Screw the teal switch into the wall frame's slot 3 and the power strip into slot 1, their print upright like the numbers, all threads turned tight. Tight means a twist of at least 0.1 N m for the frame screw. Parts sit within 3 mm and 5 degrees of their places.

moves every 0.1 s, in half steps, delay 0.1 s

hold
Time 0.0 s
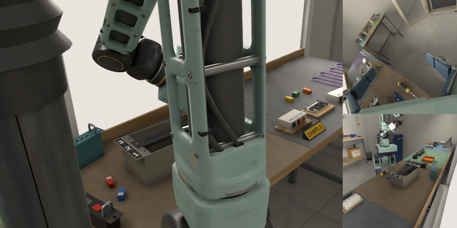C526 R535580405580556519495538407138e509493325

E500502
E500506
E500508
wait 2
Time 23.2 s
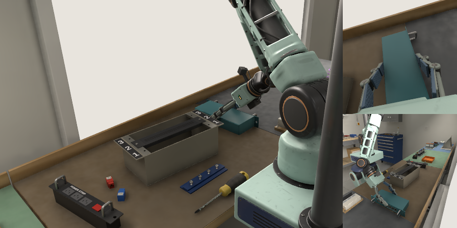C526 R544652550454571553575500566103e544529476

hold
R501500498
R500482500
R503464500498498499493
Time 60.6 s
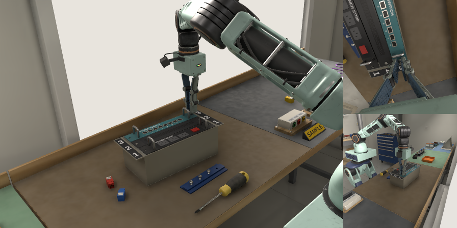C526 R513628516500600500444500583009e524541431

R500510500
R500510500
hold
R500500500
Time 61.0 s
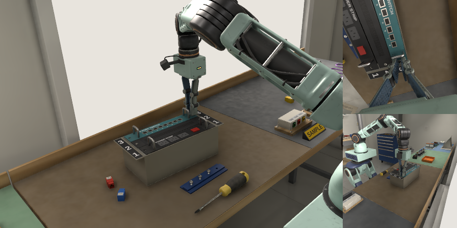C526 R513629516500600500444500583009e524542431

hold
hold
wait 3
R500500500500500500510
R499500502500500500508
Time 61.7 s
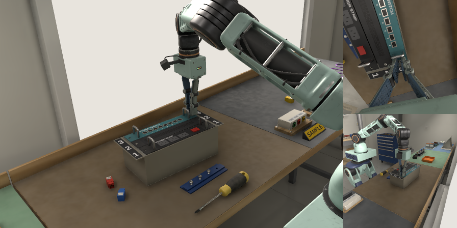C526 R513629516500600500444500583009e524542431

hold
hold
hold
R501490498
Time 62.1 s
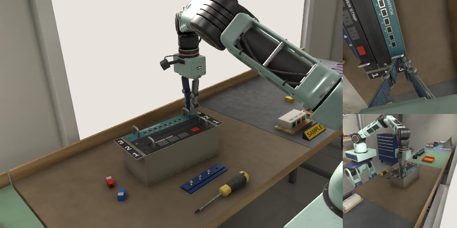C526 R512629517500600500444500583017e524542431

R501470498
R499444486
R498424466
R495434429
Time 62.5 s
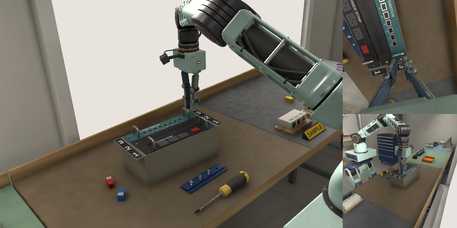C526 R513621515500600500444500583017e525535427

R492464393
R491490373e492438387
R492498369e499446385
R490500370
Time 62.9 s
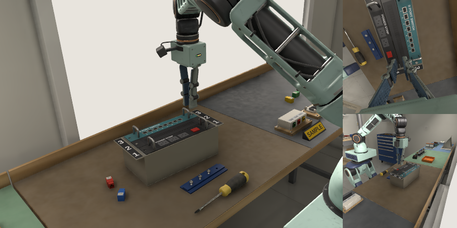C526 R511614491499600501444499583017e525521403

R492500369
R492514372
R493536380
R492572414e495502451
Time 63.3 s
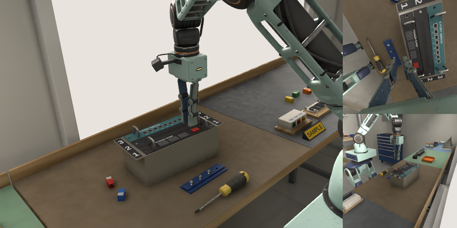C526 R508616463499600501444499583017e531512382

R495604456e463530491
R499620486
R501618498
R500594500
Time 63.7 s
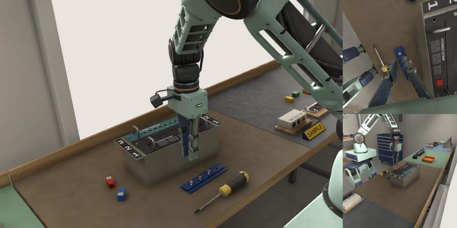C526 R508642454500600500444500583017e521520384

R500564500
R500536500
hold
hold
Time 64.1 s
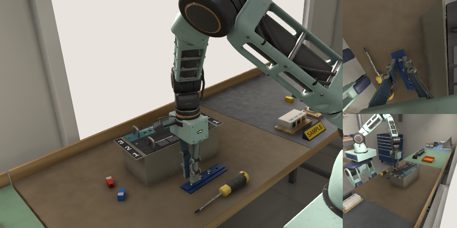C526 R508651454500600500444500583017e518524388

hold
R500500500
hold
R501500498
hold
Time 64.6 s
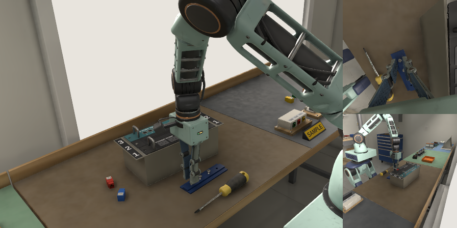C526 R508651454500600500444500583017e518524388

R500500500
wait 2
R500506500
R499510502
R499512502
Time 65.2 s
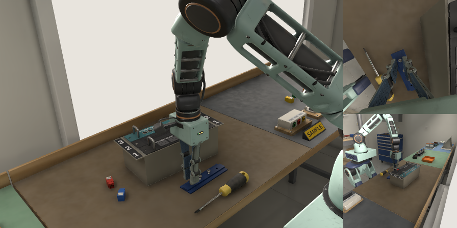C526 R508652454500600500444500583017e518525388

R500510500
R500506500
R500502500
hold
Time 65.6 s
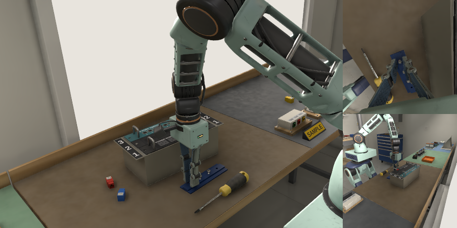C526 R508654455500600500444500583017e517525389

R500500500500500500483
hold
hold
hold
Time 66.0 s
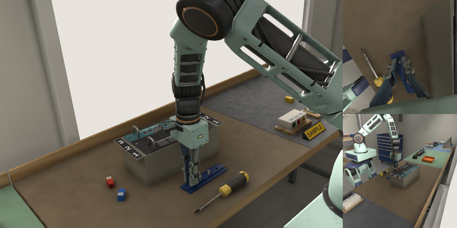C526 R508654455500600500444500583010e517525389

hold
hold
hold
hold
R500482500
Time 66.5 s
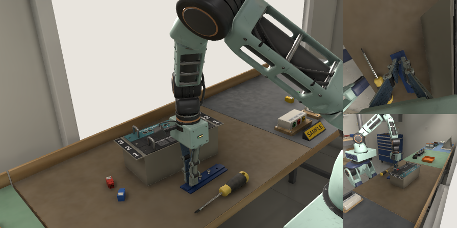C526 R508653455500600500444500583009e517525389

R500460500
R501432498e524470473
R500410500e533462465
R500392500e543456466
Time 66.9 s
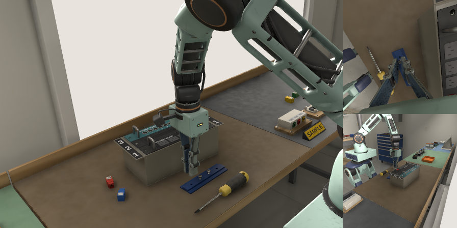C526 R508637454499600500444499583009e523519384

R497384503e546458468
R478390516e528476482
R454406529
R425442547
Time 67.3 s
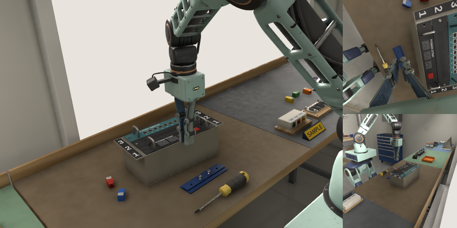C526 R503616457500600500444500583009e529513380

R408478561
R397498567
R396502566
R397504564
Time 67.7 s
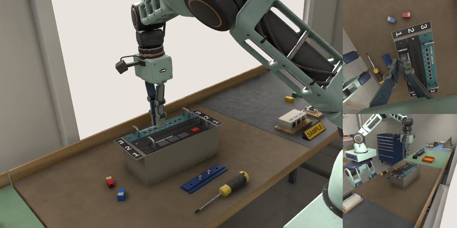C526 R479613473501600500444501583009e518526393

R400512564e460580579
R420536553e468578568
R443558535
R472558518
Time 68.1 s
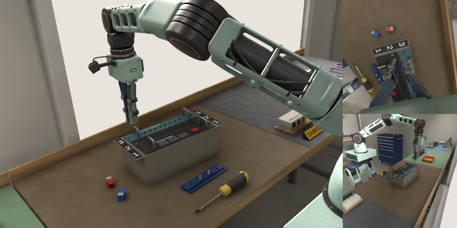C526 R465620482501600500444501583009e511542408

R489544506
R499524502
R500508500
hold
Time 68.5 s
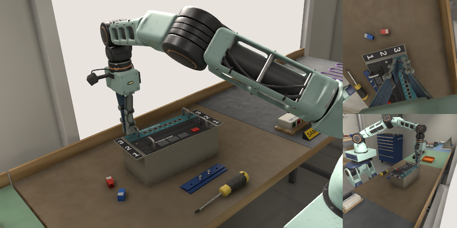C526 R464626483500600500444500583009e510544409

hold
hold
R500504500
R498508499
R497512500
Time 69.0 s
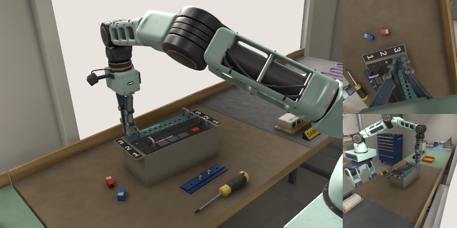C526 R464626483500600500444500583009e509545409

R499512502
R500512500
R500510500
R500510500
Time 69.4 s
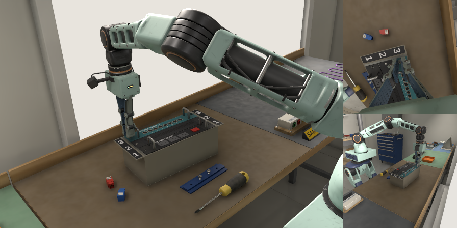C526 R463629483500600500444500583009e509546409

R500510500
hold
R500500500
hold
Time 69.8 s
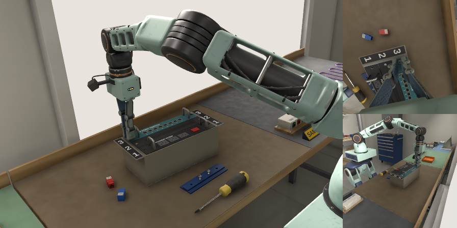C526 R463630483500600500444500583009e509546409

hold
hold
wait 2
R500500500500500500510
R500500500500500500508
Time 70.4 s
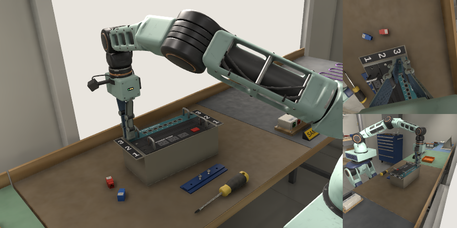C526 R463630483500600500444500583009e509546409

hold
hold
R500494500
R500476500
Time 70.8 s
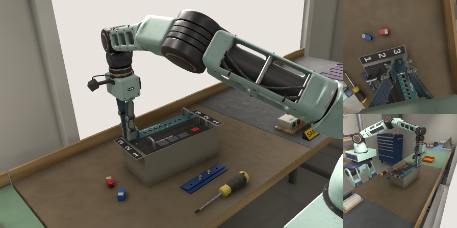C526 R463630483500600500444500583018e509546409

R507456498
R525438490
R548438478
R580460463
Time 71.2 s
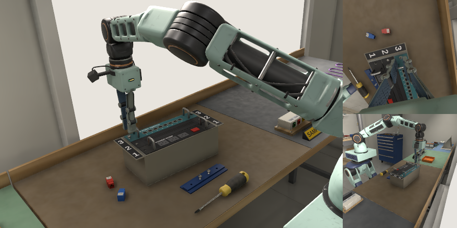C526 R469618481500600501444499583018e512537404

R602486456e533428434
R610496452e536434436
R613498452
R613500452
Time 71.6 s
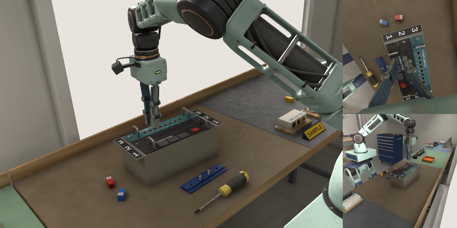C526 R492616470499600500444499583018e522521390

R606510454
R596536459
R574566469
R541594483e478520510
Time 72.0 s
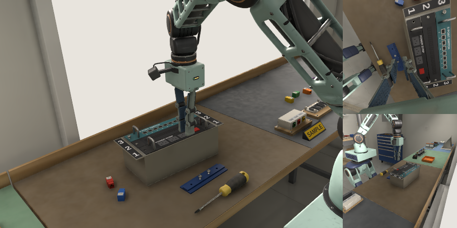C526 R512624461499600500444499583018e530512385

R515610495e457540526
R503608500e454546535
R502590501e463540531
R501564498
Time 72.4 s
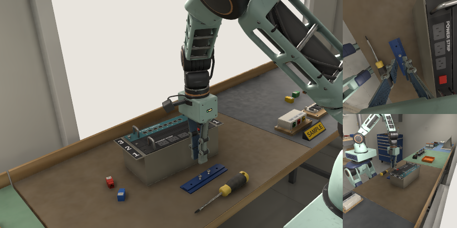C526 R514646460500600500444500583018e521521392

R500538500
R500516500
hold
hold
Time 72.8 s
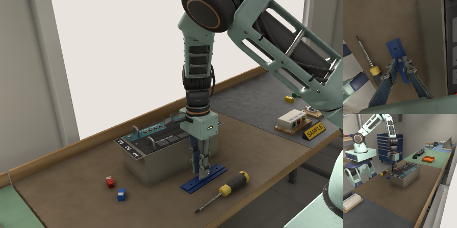C526 R515651460500600500444500583018e520523394

hold
R499504502
R499510502
R498512499
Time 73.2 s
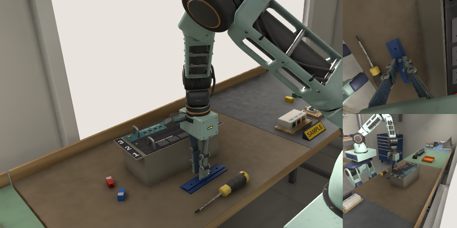C526 R514652460500600500444500583018e519524394

R498510499
R501506498
R502502501
hold
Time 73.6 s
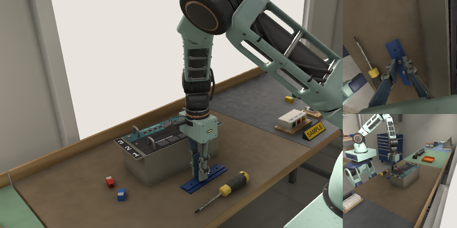C526 R514654460500600500444500583018e519525395

R500500500500500500482
hold
R500500500
hold
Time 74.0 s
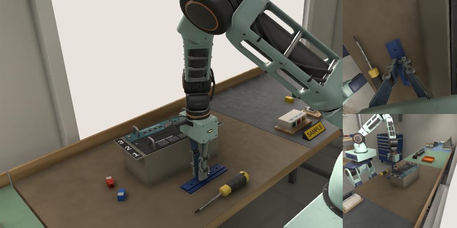C526 R514654460500600500444500583010e519525395

hold
hold
hold
hold
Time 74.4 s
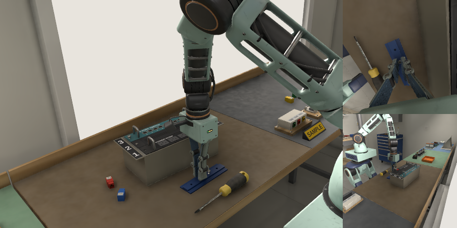C526 R514653460500600500444500583009e519525395

R500480500
R500458500
R500428500
R500404500e535458462
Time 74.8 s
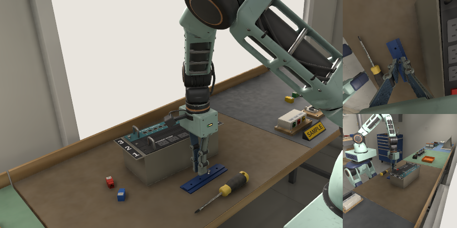C526 R514642460500600500444499583009e523520392

R500386500e541456459
R494380500e544458461
R476388503e533472471
R451402505e513490482
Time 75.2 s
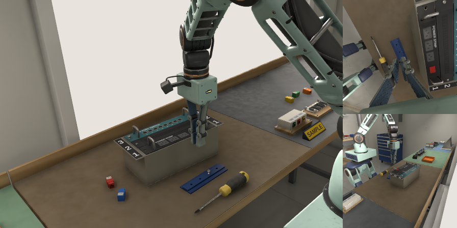C526 R511617461499600500444499583009e532511383

R416438509e479516497
R387474511e451540511
R375500513
R380514513
